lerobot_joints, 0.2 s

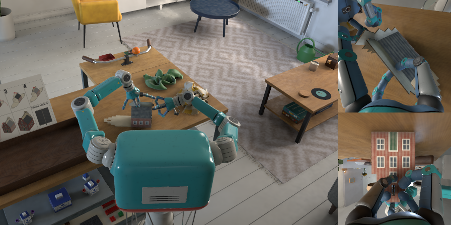R joints 64 34 -47 80 111 -52 -97, 544 12 107, 4 91 -42, -70 32 64, 6, tips 0 0 123, 19 0 91, 0 20 91, -20 0 91. L joints 84 42 -58 76 -79 83 -131, 554 99 128, -1 -42 -91, -100 3 0, 4, tips 0 11 110, 98 0 106, 0 -6 111, -97 0 108. Torso joints 341. Base. Camera -973 120 1348, 76 -10 -64, -8 -100 6
{"right_j1.pos": 63.7, "right_j2.pos": 33.9, "right_j3.pos": -46.9, "right_j4.pos": 80.3, "right_j5.pos": 111.3, "right_j6.pos": -51.6, "right_j7.pos": -96.8, "right_grip.pos": 5, "right_thumb_x.pos": 0.0, "right_thumb_y.pos": 0.1, "right_thumb_z.pos": 123.1, "right_index_x.pos": 19.0, "right_index_y.pos": 0.0, "right_index_z.pos": 91.1, "right_middle_x.pos": 0.0, "right_middle_y.pos": 19.5, "right_middle_z.pos": 91.0, "right_ring_x.pos": -19.7, "right_ring_y.pos": 0.0, "right_ring_z.pos": 90.9, "left_j1.pos": 83.8, "left_j2.pos": 41.8, "left_j3.pos": -57.7, "left_j4.pos": 75.7, "left_j5.pos": -78.9, "left_j6.pos": 83.0, "left_j7.pos": -131.4, "left_grip.pos": 3, "left_thumb_x.pos": 0.0, "left_thumb_y.pos": 11.3, "left_thumb_z.pos": 110.3, "left_index_x.pos": 98.1, "left_index_y.pos": 0.0, "left_index_z.pos": 106.5, "left_middle_x.pos": 0.0, "left_middle_y.pos": -5.7, "left_middle_z.pos": 111.2, "left_ring_x.pos": -97.0, "left_ring_y.pos": 0.0, "left_ring_z.pos": 107.5, "t1.pos": 341.0, "forward.pos": 0.0, "left.pos": 0.0, "turn_left.pos": 0.0}

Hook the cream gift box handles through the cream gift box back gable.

{"right_j1.pos": 63.7, "right_j2.pos": 33.9, "right_j3.pos": -47.0, "right_j4.pos": 80.3, "right_j5.pos": 111.3, "right_j6.pos": -51.6, "right_j7.pos": -96.8, "right_grip.pos": 4, "right_thumb_x.pos": 0.0, "right_thumb_y.pos": 0.0, "right_thumb_z.pos": 123.5, "right_index_x.pos": 18.9, "right_index_y.pos": 0.0, "right_index_z.pos": 91.2, "right_middle_x.pos": 0.0, "right_middle_y.pos": 19.4, "right_middle_z.pos": 91.0, "right_ring_x.pos": -19.9, "right_ring_y.pos": 0.0, "right_ring_z.pos": 90.8, "left_j1.pos": 83.6, "left_j2.pos": 45.1, "left_j3.pos": -56.4, "left_j4.pos": 76.5, "left_j5.pos": -77.3, "left_j6.pos": 85.0, "left_j7.pos": -133.1, "left_grip.pos": 17, "left_thumb_x.pos": 0.0, "left_thumb_y.pos": 21.3, "left_thumb_z.pos": 110.3, "left_index_x.pos": 97.1, "left_index_y.pos": 0.0, "left_index_z.pos": 107.5, "left_middle_x.pos": 0.0, "left_middle_y.pos": -18.7, "left_middle_z.pos": 111.2, "left_ring_x.pos": -96.4, "left_ring_y.pos": 0.0, "left_ring_z.pos": 107.4, "t1.pos": 341.0, "forward.pos": 0.1, "left.pos": 0.0, "turn_left.pos": 0.0}
